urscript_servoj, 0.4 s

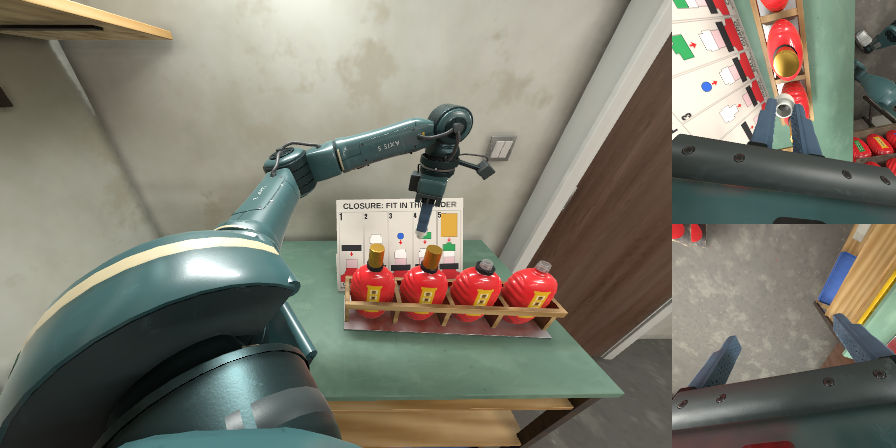R joints -23 125 34 115 -58 82 -140, 377 -298 344, 0 0 -100, 0 100 0, 110. L joints 95 55 -77 90 -87 107 -25, 485 320 318, 0 0 -100, -88 -48 0, 19. Torso joints 440. Base. Head 56 32. Camera 79 74 589, 47 70 -54, 83 -56 0
servoj([-0.3946, 2.1791, 0.5895, 2.0101, -1.0197, 1.4377, -2.4418]) # right
rq_move(0) # right
servoj([1.6599, 0.9613, -1.3473, 1.5768, -1.5148, 1.8717, -0.4360]) # left
rq_move(211) # left
set_torso([0.440])
set_base([0.000, 0.000, 0.0000])
set_head([0.9767, 0.5661])

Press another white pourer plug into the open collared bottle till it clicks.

servoj([-0.3905, 2.1804, 0.5927, 2.0051, -1.0134, 1.4453, -2.4449]) # right
servoj([1.6722, 0.6443, -1.4029, 1.2283, -1.5741, 1.8118, -0.4032]) # left
rq_move(225) # left
set_torso([0.437])
set_base([0.000, 0.000, -0.0001])
